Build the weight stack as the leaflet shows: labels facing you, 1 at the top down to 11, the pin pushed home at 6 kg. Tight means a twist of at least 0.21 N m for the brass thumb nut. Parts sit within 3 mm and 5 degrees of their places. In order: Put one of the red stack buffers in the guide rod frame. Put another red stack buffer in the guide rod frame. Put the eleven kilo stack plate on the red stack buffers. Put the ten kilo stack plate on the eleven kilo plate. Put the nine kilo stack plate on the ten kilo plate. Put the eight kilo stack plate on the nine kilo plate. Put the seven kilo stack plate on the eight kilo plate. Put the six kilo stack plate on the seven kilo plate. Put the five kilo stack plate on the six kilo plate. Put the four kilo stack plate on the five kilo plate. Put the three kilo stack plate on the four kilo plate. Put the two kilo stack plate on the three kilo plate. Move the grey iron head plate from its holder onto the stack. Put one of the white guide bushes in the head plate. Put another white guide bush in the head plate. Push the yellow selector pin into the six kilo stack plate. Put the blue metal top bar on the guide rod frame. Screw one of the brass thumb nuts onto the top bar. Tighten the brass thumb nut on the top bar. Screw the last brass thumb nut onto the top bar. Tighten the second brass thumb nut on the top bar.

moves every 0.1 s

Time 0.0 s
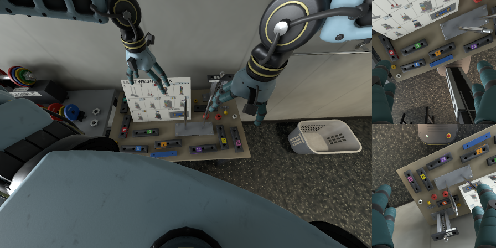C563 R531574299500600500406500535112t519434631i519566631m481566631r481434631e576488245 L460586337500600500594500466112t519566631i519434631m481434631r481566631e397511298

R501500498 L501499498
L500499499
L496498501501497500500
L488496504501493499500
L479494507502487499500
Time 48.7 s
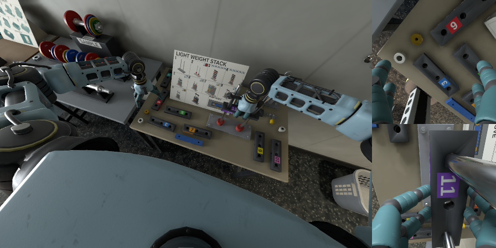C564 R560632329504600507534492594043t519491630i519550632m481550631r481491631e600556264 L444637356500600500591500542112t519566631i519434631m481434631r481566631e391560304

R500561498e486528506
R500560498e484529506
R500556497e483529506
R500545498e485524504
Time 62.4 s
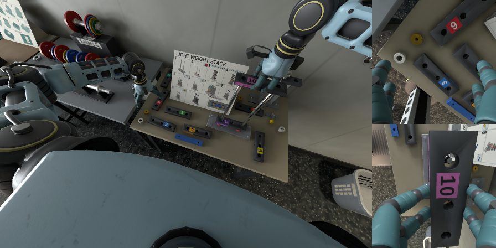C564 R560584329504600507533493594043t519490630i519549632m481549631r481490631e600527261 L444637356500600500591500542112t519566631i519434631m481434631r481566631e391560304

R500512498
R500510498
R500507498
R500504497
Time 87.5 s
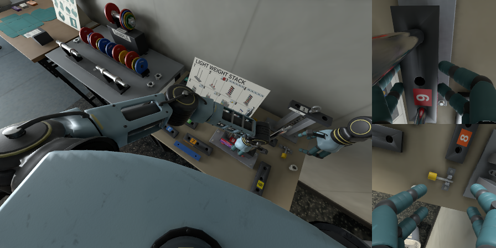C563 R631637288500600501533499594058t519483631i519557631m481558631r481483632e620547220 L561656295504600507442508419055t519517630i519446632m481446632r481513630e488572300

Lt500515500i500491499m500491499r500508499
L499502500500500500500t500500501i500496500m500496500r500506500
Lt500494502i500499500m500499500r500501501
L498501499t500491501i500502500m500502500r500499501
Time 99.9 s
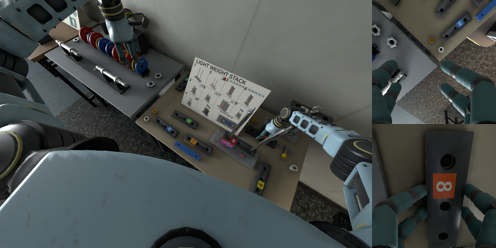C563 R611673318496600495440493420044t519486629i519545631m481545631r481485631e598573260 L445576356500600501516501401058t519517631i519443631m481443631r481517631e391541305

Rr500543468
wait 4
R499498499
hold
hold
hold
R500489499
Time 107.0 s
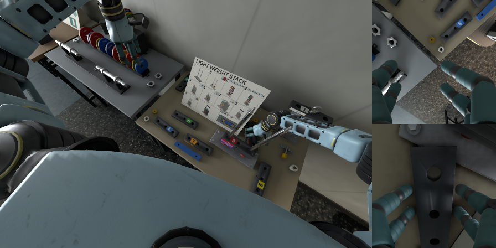C563 R593671312497600496402498520058t519463631i519537631m481537631r481463631e604566257 L445576356500600501516501401058t519517631i519443631m481443631r481517631e391541305

Rt500508499i500488499m500488499r500512499
Rt500504500i500496500m500496500r500504500
Rt500504499i500494499m500494499r500505499
Rt500518496i500475493m500475493r500525493
Rt500530490i500458482m500458482r500542482
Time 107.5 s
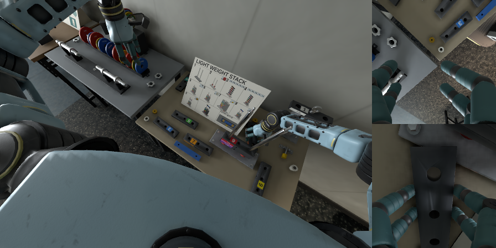C563 R593671312497600495402498520045t519470631i519531631m481530631r481470631e604566257 L445576356500600501516501401058t519517631i519443631m481443631r481517631e391541305

Rt500534486i500452475m500452475r500547475
Rm500453474
R499498499
Rt500532487i500452474
hold
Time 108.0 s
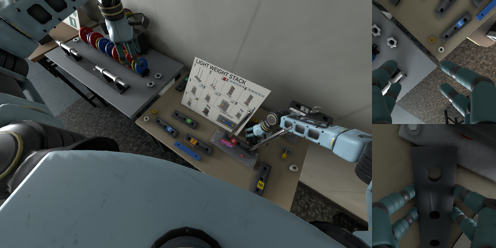C563 R593671312497600495402498520043t519471630i519530631m481529631r481472631e604566257 L445576356500600501516501401058t519517631i519443631m481443631r481517631e391541305

hold
R500487499
R500477499
R502465501e511477494
R504457502503500501500
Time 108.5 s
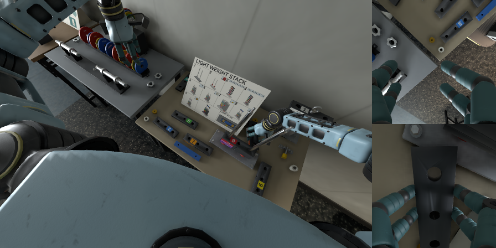C564 R593666312497600495402498520043t519471630i519530631m481529631r481472631e606563256 L445576356500600501516501401058t519517631i519443631m481443631r481517631e390541305

R511447507504500503500
R517441511506500504500
R521438516508501506500
R521438517510501507500e514478480
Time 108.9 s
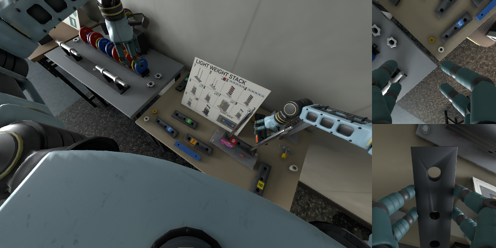C564 R597650315493600500402493520043t519471630i519530631m481529631r481472631e611555250 L445576356500600501516501401058t519517631i519443631m481443631r481517631e391541305

R518437518511501507500e512479480
R514436518512501508500e510481482
R509435517512501508500e509483481
R503435517513501509500e507486481
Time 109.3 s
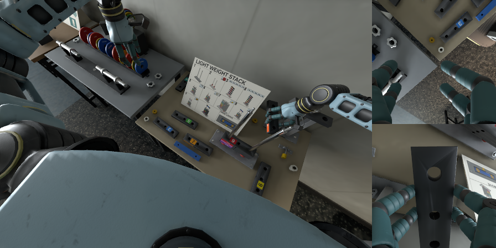C564 R602630322484598512404482520043t519471630i519530631m481529631r481472631e615548243 L445577356500600501516501401058t519517631i519443631m481443631r481517631e390541305

R495436515514501509500e507488481
R488436513515501509500e506487482
R479438511516501509500e506489480 L500500499498501497500
R472441508516502509500e505490481 L502501499495502493500
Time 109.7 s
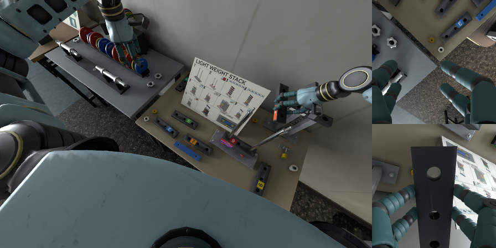C564 R599610327475593528406469517043t519471630i519530631m481529631r481472631e617544236 L445576356500600500516500401058t519517631i519443631m481443631r481517631e390541305

R464444505516502509500e504491482 L508504499491504488500
R459449503516502509500 L515507499488505484500
R453454500517501510500 L523510500486506482500
R449459499517501510500 L529513500486506481500
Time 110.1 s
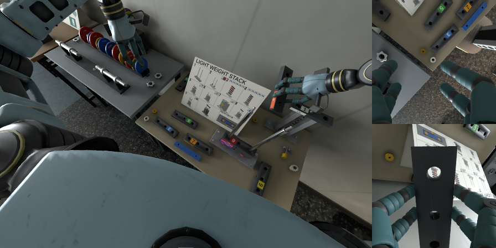C563 R587593330467583544410458513043t519471630i519530631m481529631r481472631e619541230 L450578356515598487510486401058t519517631i519443631m481443631r481517631e392542307

R445464496517501509500 L534515498485506481500
R442469495516502509500 L537516497485505481500
R439475493516501509500 L539517495484506481500
R438479492516501509500e500498499 L540518494484506481500
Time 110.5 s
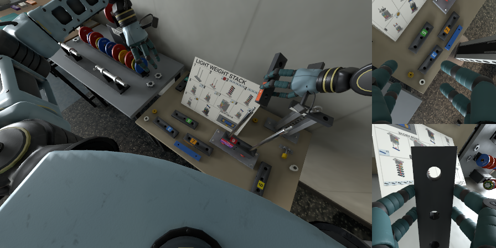C563 R568582330460570559415447506043t519471630i519530631m481529631r481472631e619541226 L462583356534589469498468405058t519517631i519443631m481443631r481517631e398545312

R438485491517501509500e499499504 L541518494483506482500
R440490490516501508500e499500508 L541518493483506482500
R443495489515501508500 L541517491483506483500
R448499489514500507500 L540517489483506483500
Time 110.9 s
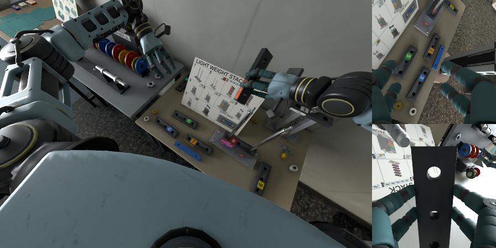C564 R549579328456555571420440498043t519471630i519530631m481529631r481472631e619541228 L476589353547572450483451414058t519517631i519443631m481443631r481517631e407551318

R451502489514500507500 L539516488482505484500
R454506489513500507500 L537515487481506484500
R455511489514501507500 L534514486481506484500
R456515490514501508500 L532513485481506484500
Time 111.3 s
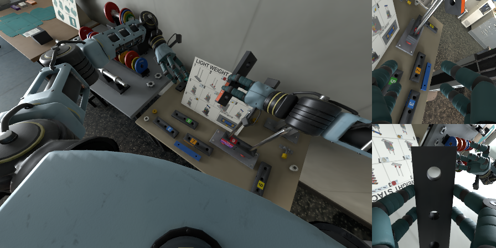C564 R534581325453541578425435490043t519471630i519530631m481528631r481472631e618550234 L489594349554550432467439428058t519517631i519443631m481443631r481517631e418559322

R457520490515501508500 L529512484481506485500
R459524490516501508500 L526510483481506486500
R464530491517501508500 L522508483481506486500
R470535492516501508500t500531488i500453475m500455476 L518506483481505487500
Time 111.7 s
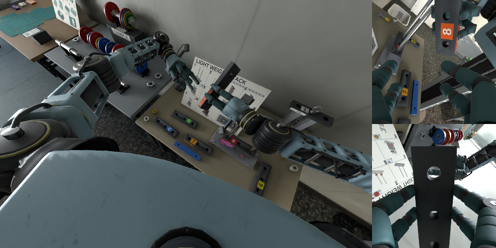C564 R520588323452523584431431479043t519471630i519530631m481528631r481472631e613569238 L498597345555524420452431446058t519517631i519443631m481443631r481517631e431567322

R477538493515501508500e473560484 L513504486485504489500
R484539493514501507500e473552479 L508502489489503493500
R490535494511501505500 L505500491494502496500
R494528494508501503500 L503500491496501498500
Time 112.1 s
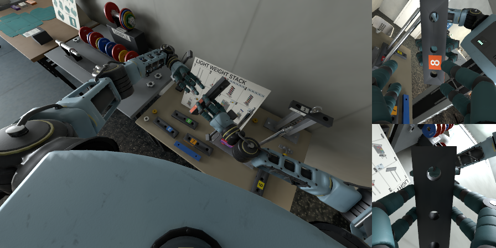C564 R514600322452505587437429469043t519471630i519530631m481528631r481472631e604588232 L502598341553507416443429458058t519517631i519443631m481443631r481517631e439572322

R496517496 L505499488
R498508497502500501500 L507499484
R499501498 L508499482e488500499
L508499482e489500499
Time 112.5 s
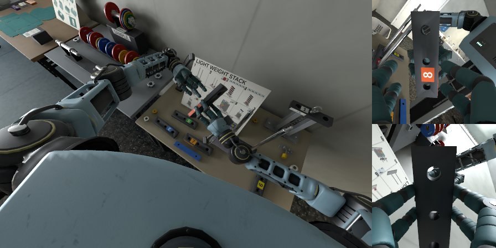C564 R513605322452501588438429466043t519471630i519530631m481528631r481472631e601592229 L504598337553505415442429460058t519517631i519443631m481443631r481517631e436573321

L505499487
L503499492
hold
hold
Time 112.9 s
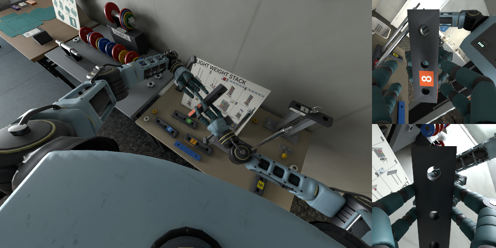C564 R513605322452501588438429467043t519471630i519530631m481528631r481472631e601592229 L506598334553505416442429460058t519517631i519443631m481443631r481517631e433573321

hold
L504498492501502501500
L509497486502504501500
L512496482503505501500
L512497482503504501500
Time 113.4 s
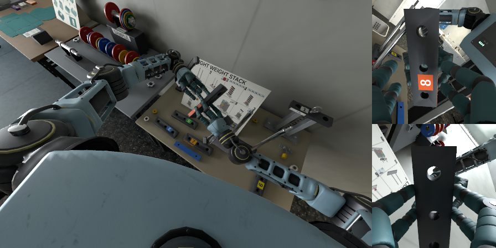C564 R513605322452501588438429467043t519471630i519530631m481528631r481472631e601592229 L508598332550506414441429460058t519517631i519443631m481443631r481517631e434573321

L509497483
L507498485
L505499486
L505500487500500500500
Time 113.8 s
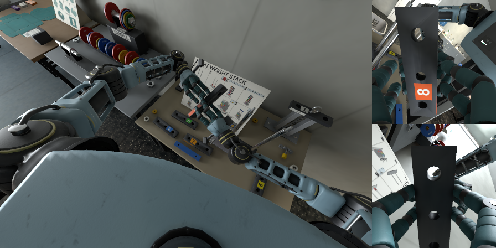C563 R513605322452501588438429467043t519471630i519530631m481528631r481472631e601592230 L511597327549508413441429460058t519517631i519443631m481443631r481517631e432574321

hold
L502499494
hold
hold
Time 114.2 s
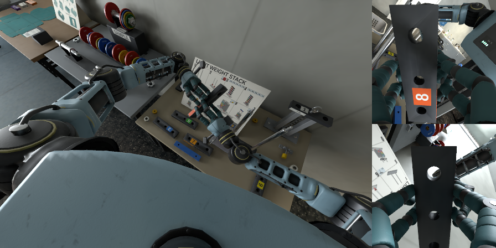C564 R513605322452501588438429467043t519471630i519530631m481528631r481472631e601592230 L512597325549508413441429461058t519517631i519443631m481443631r481517631e432574320

hold
L500500497
hold
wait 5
L500499497
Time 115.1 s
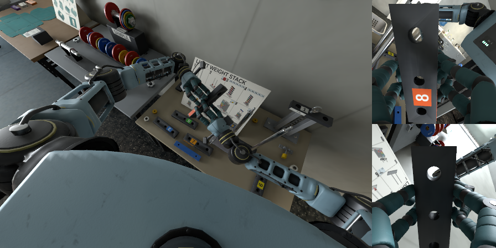C563 R513605322452501588438429467043t519471630i519530631m481528631r481472631e601592230 L512598325549508413441429461058t519517631i519443631m481443631r481517631e432574320

hold
hold
L499499498
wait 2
Lt500496500i500505500m500505500r500496500
hold
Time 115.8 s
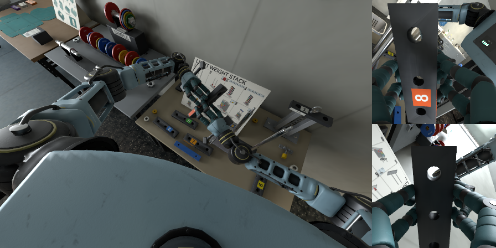C563 R513605322452501588438429467043t519471630i519530631m481528631r481472631e601592230 L512598324549508413441429461054t519515631i519445631m481445631r481515631e431574320

Li500505500r500496500
Lt500496500i500505500m500505500r500496500
Lt500496500i500501500m500499500r500496500
Lt500496500m500499500r500496500
Lt500496498i500510501m500510501r500492497
Lt500485492i500534499m500534499r500476487
Lt500476484i500553490m500553490r500464473
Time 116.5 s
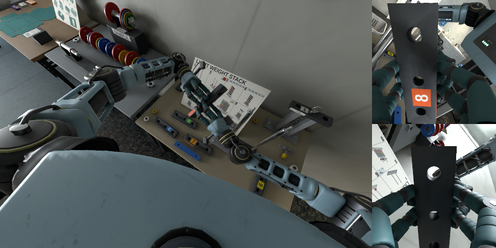C563 R513605322452501588438429466043t519471630i519530631m481528631r481472631e601592230 L512598324549508413441429461044t519510630i519449631m481449632r481510631e431574320

Lt500473481i500557486m500557486r500460467
Lt500473482m500555486
Lt500474483r500461468
L499498498499500500500
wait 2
L500499498500500500500
R500499499t500524493i501462484m501464485r501536484
Rt500508499i500486497m500487497r500513497
Rt500499500i500501500m500501500r500499500
Rt500497500i500503500m500503500r500497500 L499498498
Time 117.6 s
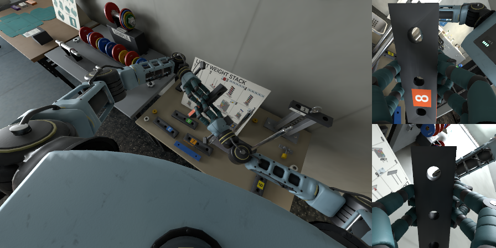C563 R513605322452501588438429467046t519469631i519531631m481529631r481470631e601592230 L512598324549508413441429461043t519509629i519450631m481450631r481509630e431574320

Rt500496500i500505500m500505500r500496500 L499498498
Rt500491500i500510500m500511500r500490500
Rt500490500i500508500r500489500
R500500498t500494500m500507500r500492500
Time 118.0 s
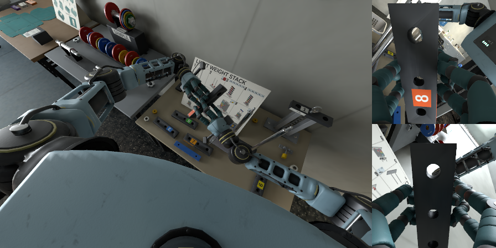C563 R513605322452501588438429466061t519461631i519538631m481538631r481462631e601592230 L512598324549508413442429461043t519509629i519450631m481450631r481509630e431574320

Rt500499500i500502500r500498500
hold
Lt500475484i500555486r500462469
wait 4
R499499498
hold
hold
hold
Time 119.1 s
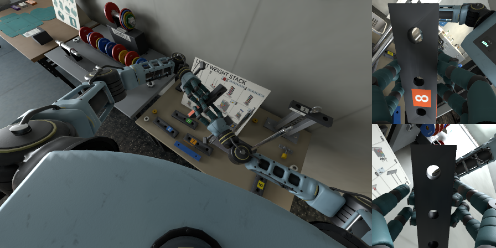C563 R513605322452501588438429466065t519460631i519540631m481540631r481459631e601592230 L512598324549508413442429461043t518509629i519450631m481450631r481509630e431574320

R504499489
R510499480
R515499471
R518499467500499499500 L500496498501500500500t500475485
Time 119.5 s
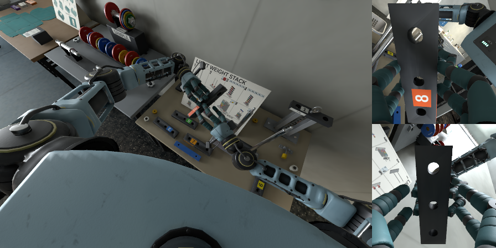C564 R517605316452501588438429467065t519460631i519540631m481540631r481459631e604590225 L512598324549508413442429461043t518509629i519450631m481450631r481509630e431574320

R518500466497495497500 L500491498505500502500
R519502467492490495500 L501483498511500505500
R525509462485481489500 L504469499522501511500
R532517457480474485500 L509456499532501516500
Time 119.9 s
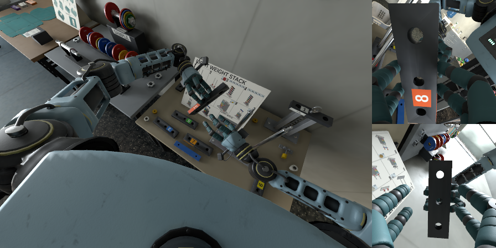C564 R524607304441514580437431466065t519460631i519540631m481540631r481459631e611580215 L513593324547525415447431451043t518509629i519450631m481450631r481509630e429570321

R535521456480474485500 L517447499539502519500e501439515
R536524458483478486500 L524442500543502520500
R539529458486480486500 L534444502544502520500
R545533455487480486500 L541450504545501520500
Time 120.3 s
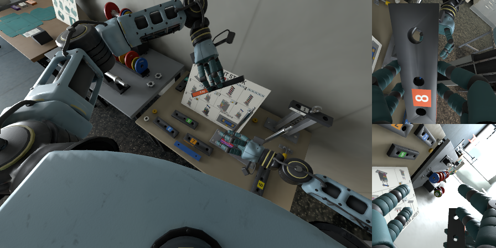C563 R535616290428539558434435463065t519460631i519540631m481540631r481459631e617564204 L521576325533571437460450423043t518509629i519450631m481450631r481509630e432549326

R552535454488480486500 L548463506544501519500
R557535455490481487500 L550474507543501518500
R561534458491482487500 L542487506536501515500
R564533461492483486500 L531495505529501511500
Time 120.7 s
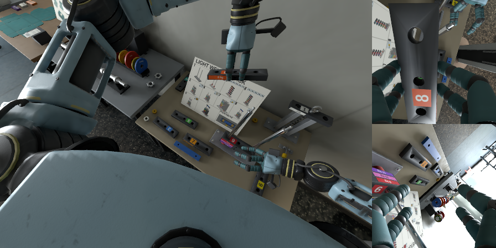C563 R553628276425555537434440456065t519460631i519540631m481540631r481459631e616552199 L535570329514596476466482408043t518509630i519450631m481450632r481509630e452531324

R568531466492484486500 L517499503518501506500
R571528472493484485500 L506499502t500476486i500554487m500553487r500462470
R574523480494484485500
R578518488495483484500
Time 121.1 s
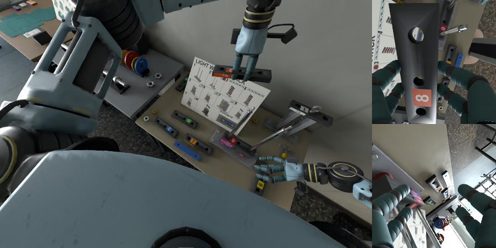C563 R577638267430569519433447448065t519460631i519540631m481540631r481459631e617549198 L539571330510599487466491407043t518510630i519450631m481450632r481509630e458528322

R580512497496483483500
R581506506496482482500
R579498517498481480500 L498496498501500500500
R576492527499479478500
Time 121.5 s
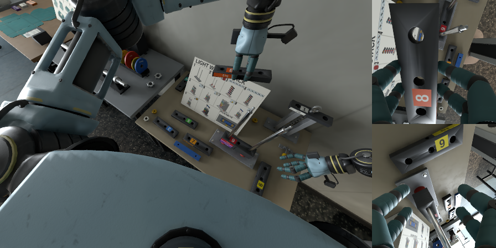C563 R604640269443582503436458436065t519460631i519540631m481540631r481459631e617555201 L539571330510599487466491407043t518510630i519450631m481450632r481510630e458528322

R571486536501476475500
R565483542503473471500
R553485543506469467500
R540488539509467465500 L498497499
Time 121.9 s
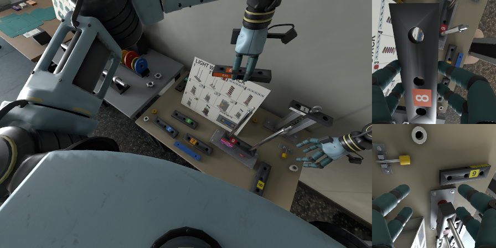C564 R625636281471596493450479416065t519460631i519540631m481540631r481459631e617565212 L539571329510599487466491406043t518510630i519450631m481450631r481510630e458528322

R524494527510469469500
R512499516510475475500
R503501507507484485500
R500501502504492492500
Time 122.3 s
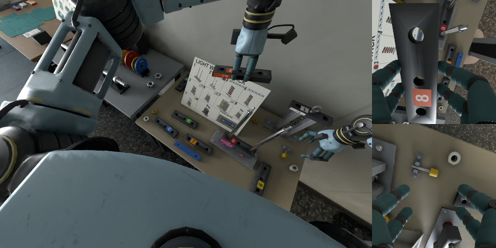C563 R631636287498600499471498404065t519460631i519540631m481540631r481459631e617565214 L539571329510599487466491407043t518510630i519450631m481450632r481510630e458528322

hold
R498499500501499499500
R498499499
hold
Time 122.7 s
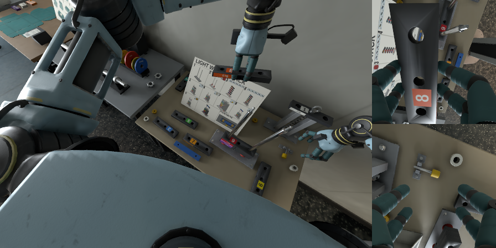C563 R631636287500600500473500404065t519460631i519540631m481540631r481459631e617565213 L539571329510599487466491407043t518510630i519450631m481450632r481510630e458528322

hold
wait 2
R498498499 L497496499
hold
hold
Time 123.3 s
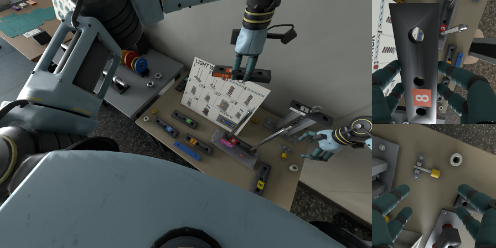C563 R631636287500600500472500404065t519460631i519540631m481540631r481459631e617564213 L538571330510599487466491407043t518510630i519450631m481450631r481510630e458528322

hold
hold
L498497499 B498500495
B490499482
B480499464
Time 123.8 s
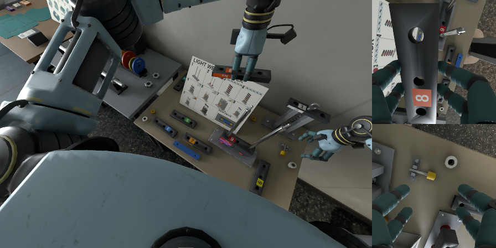C564 R631636286500600499473499404065t519460631i519540631m481540631r481459631e617564214 L538572329510599486466490407043t518510630i519450631m481450631r481509630e457528320

Lt501476487i499553487r500462471 B472498448
B467498438
B466498437
B469499443
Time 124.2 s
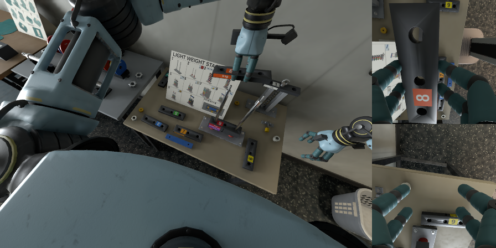C563 R631636287500600500472500404065t519460631i519540631m481540631r481459631e617564218 L538571329510599487466491407043t519510630i519451631m481451631r481510631e455528324

B476499456
B486499473
hold
hold
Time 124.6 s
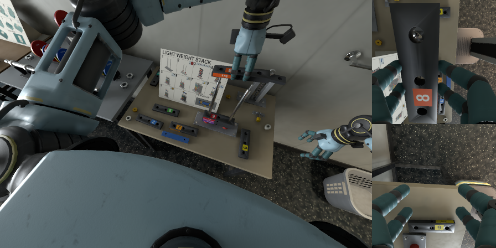C563 R631636288500600500472500404065t519460631i519540631m481540631r481459631e617565215 L538571331510599487466491407043t519510630i519451631m481451631r481510631e458528323

hold
hold
hold
hold
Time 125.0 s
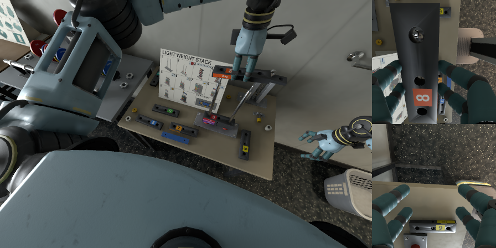C563 R631636287500600500472500404065t519460631i519540631m481540631r481459631e617564213 L538571329510599487466491406043t519510630i519451631m481451631r481510631e458528322

hold
hold
hold
hold
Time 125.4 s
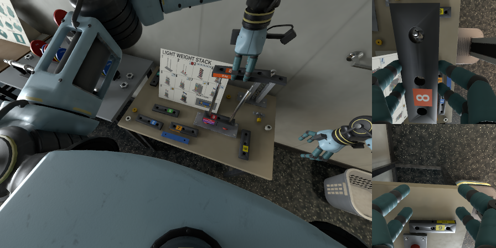C564 R631636287500600500472500404065t519460631i519540631m481540631r481459631e617564213 L538571330510599487466491407043t519510630i519451631m481451631r481510631e458528322

hold
hold
hold
L500498500503500501500
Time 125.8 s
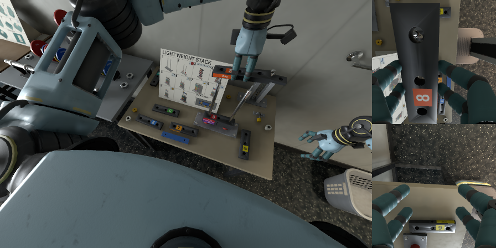C563 R631636287500600500472500404065t519460631i519540631m481540631r481459631e617564213 L538571330510599487466491406043t519510630i519451631m481451631r481510631e458528322

L502501500507500502500
L505505500511500504500
L506509499515500505500
L505512498515500505500
